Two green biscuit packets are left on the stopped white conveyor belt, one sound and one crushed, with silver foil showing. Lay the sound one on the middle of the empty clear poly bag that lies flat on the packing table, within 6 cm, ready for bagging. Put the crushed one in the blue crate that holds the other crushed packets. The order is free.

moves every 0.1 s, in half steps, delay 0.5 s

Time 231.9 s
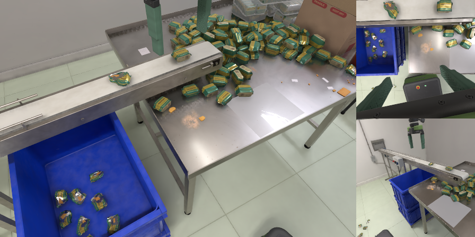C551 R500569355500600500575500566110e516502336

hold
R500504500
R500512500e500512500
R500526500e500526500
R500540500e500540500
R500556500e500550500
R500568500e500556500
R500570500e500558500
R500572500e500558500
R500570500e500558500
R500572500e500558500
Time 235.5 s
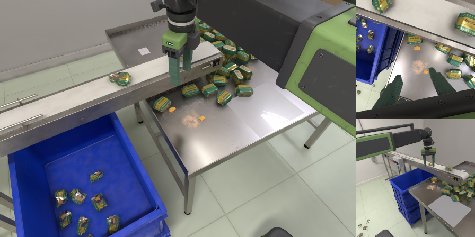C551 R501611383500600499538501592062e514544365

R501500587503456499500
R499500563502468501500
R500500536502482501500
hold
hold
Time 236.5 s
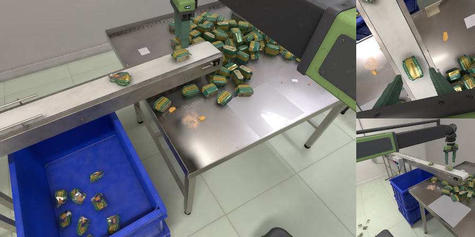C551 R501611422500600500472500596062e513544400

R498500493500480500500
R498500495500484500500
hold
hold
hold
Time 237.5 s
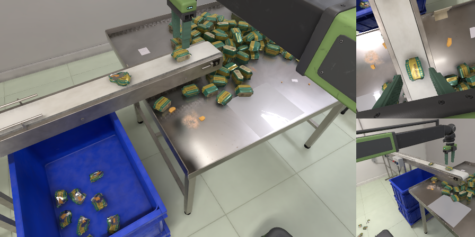C551 R501611421500600500457500590062e512544398

R500564500e499556502
R500564500e500558500
R500556500e499556502
R500538500e499538502
hold
hold
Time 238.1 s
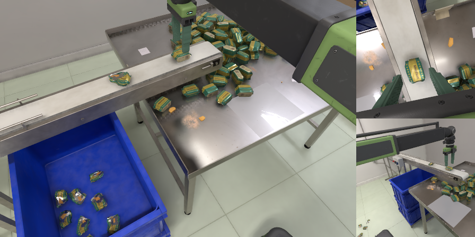C551 R501618421500600500457500590062e512551398

hold
R500500500500500500497
hold
R500500500500500500497
hold
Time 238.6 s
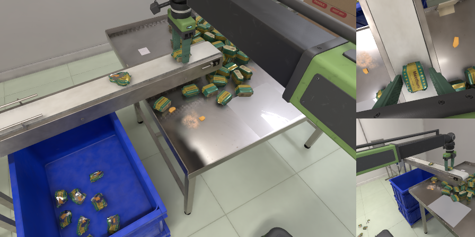C551 R501626421500600500457500590062e512559398

R500500500500500500497
hold
R500500500500500500497
hold
R500500500500500500497
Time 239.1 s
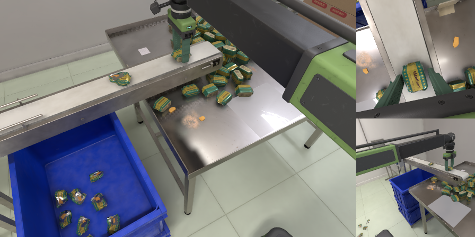C551 R501626421500600500457500590057e512559398

hold
R500500500500500500497
hold
R499500502500500500497
hold
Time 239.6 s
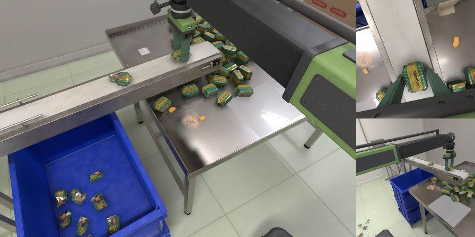C551 R501626421500600500457500590048e512559398

R500500500500500500497
R500500500
hold
hold
R500498500
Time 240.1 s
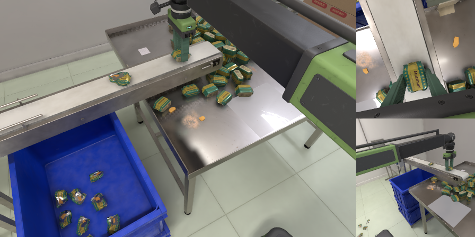C551 R501626421500600500457500590043e512559398

R500486500e500486500
R500470500e500470500
R500454500e500456500
R500448500e500450500
R500456500e500456500
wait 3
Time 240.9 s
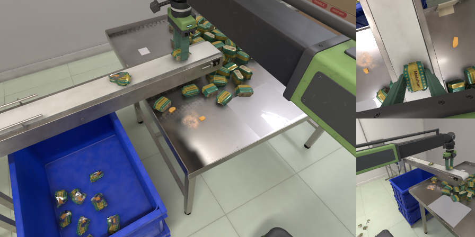C551 R501623421500600500457500590042e512555398

R503500499
R522500491
R550500479
R587500465
R614498454
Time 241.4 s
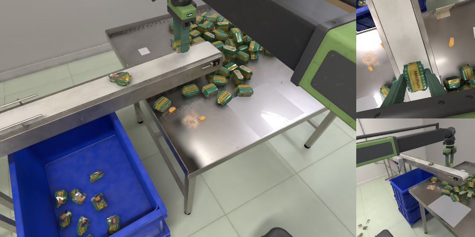C551 R501616421500600500457500590042e512549398

R632500445
R637500443
R640500441
R639500443
R642498442
R641498444
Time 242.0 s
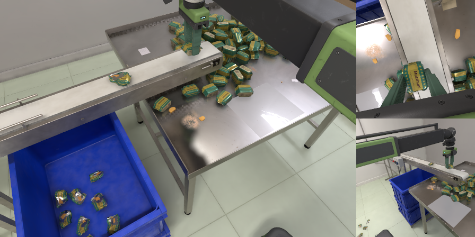C551 R516616415500600501457499590042e529549390

R640500441
R637500443
R625500447
R610500454
R584500466
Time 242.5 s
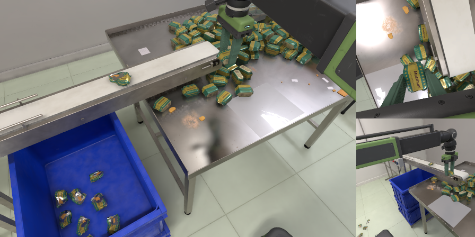C551 R545616402499600501457499590042e555549377

R561500477
R534500487
hold
R505500498
hold
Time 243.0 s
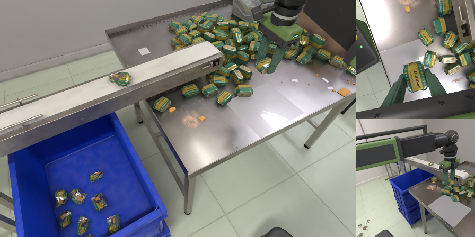C551 R571616391499600501457499590042e577549365

hold
hold
R500502500
R500512500e499512502
R500524500e500526500
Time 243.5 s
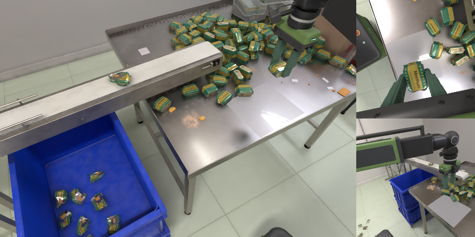C551 R577616389500600500457500590042e581549364

R500540500e499540502
R500554500e499550502
R500568500e499556502
R499570502e499558502
R499570502e499558502
R500572500e499558502
R500570500e500558500
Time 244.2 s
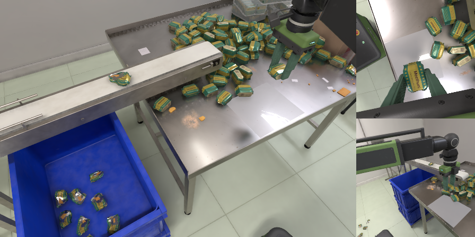C551 R577621388500600500457500590042e581555364

R500572500e500558500
R500570500e500558500
R500570500e500558500
R500572500e500558500
R500572500e500558500
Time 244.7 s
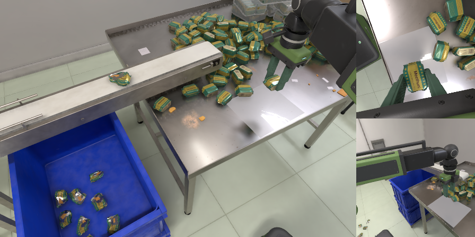C551 R577634389500600500457500590042e580567364

R500570500e500558500
R500568500e500558500
R500558500e500558500
R500546500e500546500
hold
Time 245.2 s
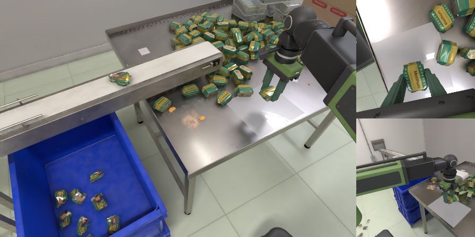C551 R577647389500600500457500590042e580580364

hold
hold
hold
hold
hold
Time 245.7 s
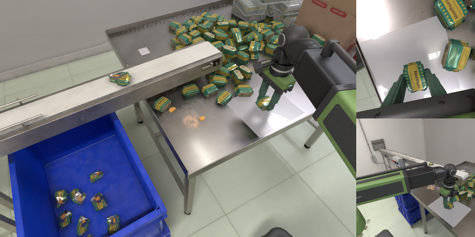C551 R577657389500600500457500590042e581590364

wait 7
R500500500500500500527
hold
hold
hold
hold
hold
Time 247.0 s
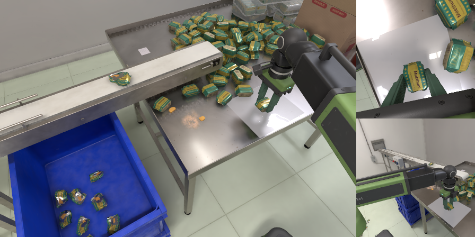C551 R577658389500600500457500590049e581591364

R500496500
R500488500e500488500
R500476500e500476500
R500460500e500462500
R500446500e500450500
R500432500e500444500
R500428500e500442500
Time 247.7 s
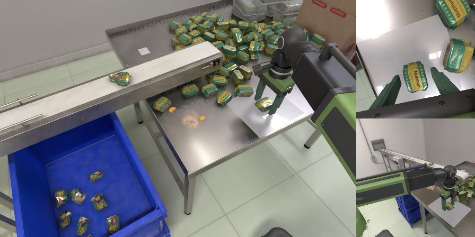C551 R577657389500600500457500590069e581590364

R500430500e500442500
R500428500e500442500
R500430500e500442500
R500428500e500442500
R499428502e500442500
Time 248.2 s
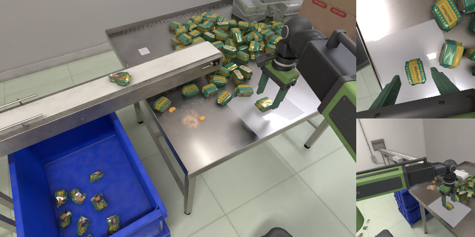C551 R577647389500600500457500590069e581580364

R499428502e499442502
R500428500e500442500
R500430500e500442500
R500430500e500442500
R500434500e500442500
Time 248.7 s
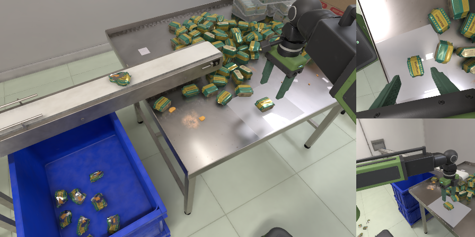C551 R577635389500600500457500590069e581568364

R500442500e500442500
R500456500e500456500
R500474500e500474500
hold
hold
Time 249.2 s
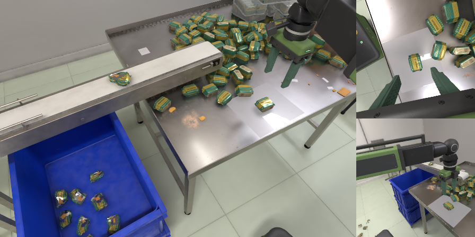C551 R577622389500600500457500590069e581555364

hold
R474500501500504500500
R444500501500510500500
R402500501500518500500
R370500501500522500500
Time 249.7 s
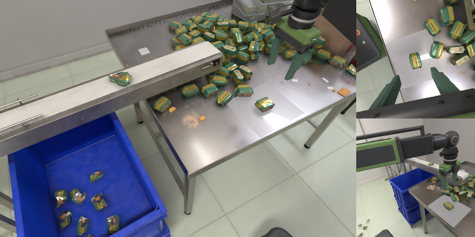C551 R577616389500600500457500590069e581549364

R351500500500526500500
R342500501500526500500
R341500501499528502500
R341500501499528502500
R341500501499528502500
R341500501501526503500
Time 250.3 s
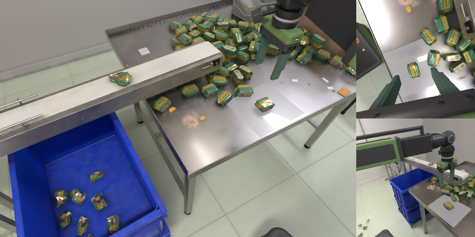C551 R561616389500600500467500594069e564549365

R340500502501526503500
R342500501501528503500
R342500501499528502500
R341500501499528502500
R341500501499528502500
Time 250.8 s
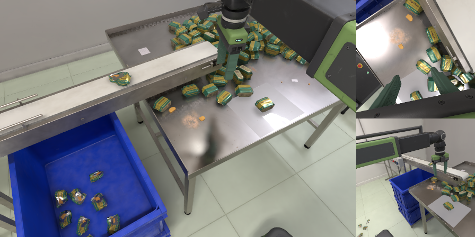C551 R528616390501600500486500599069e535549367

R341500501500526500500
R342500501500526500500
R344500502501526503500
R357500502501526503500
R376500503501522503500
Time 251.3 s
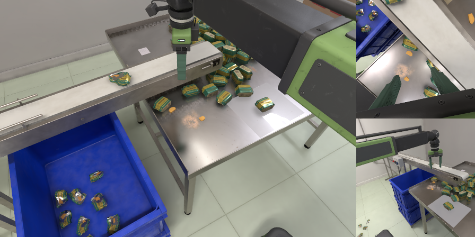C551 R491616390500600500508500600069e505549370

R404500502499516502500
R430500500499512502500
R462500499
R481500500
hold
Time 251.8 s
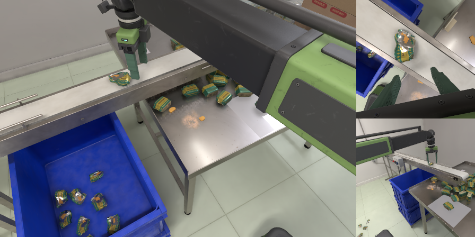C551 R463616391500600500525499597069e476549372

hold
R500500500
hold
R502504501
R500518500e500518500
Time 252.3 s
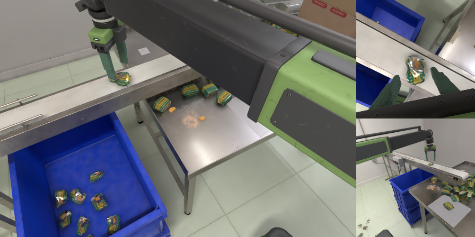C551 R451616391500600500532500595069e468549373

R500536500e498536499
R500550500e498550499
R500554500e498554499
R500544500e498544499
hold
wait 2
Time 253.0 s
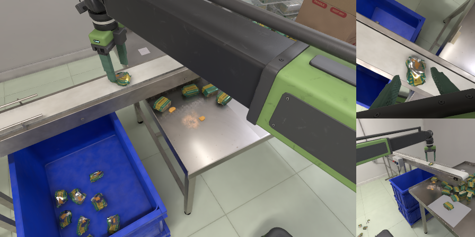C551 R451620391500600500532500595069e468554373

R500500500500500500497
hold
R500500500500500500497
hold
R500500500500500500497
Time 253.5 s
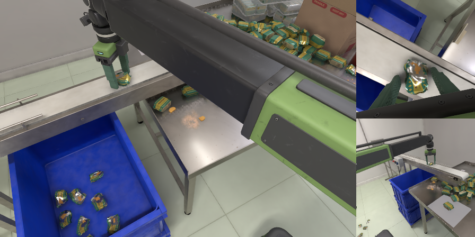C551 R451627391500600500532500595069e468560373

hold
R500500500500500500497
hold
R500500500500500500497
hold
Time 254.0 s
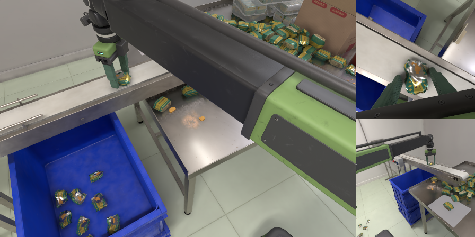C551 R451627391500600500532500595060e468560373

R500500500500500500497
hold
R500500500500500500497
hold
R500500500500500500497
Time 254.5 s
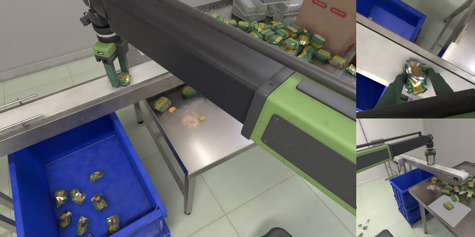C551 R451627391500600500532500595056e468560373

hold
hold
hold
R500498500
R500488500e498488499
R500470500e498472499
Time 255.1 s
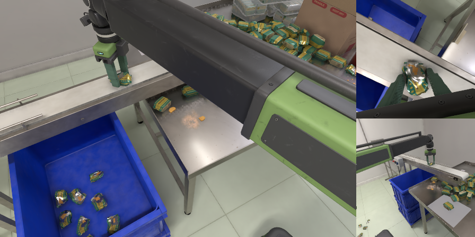C551 R451627391500600500532500595051e468560372

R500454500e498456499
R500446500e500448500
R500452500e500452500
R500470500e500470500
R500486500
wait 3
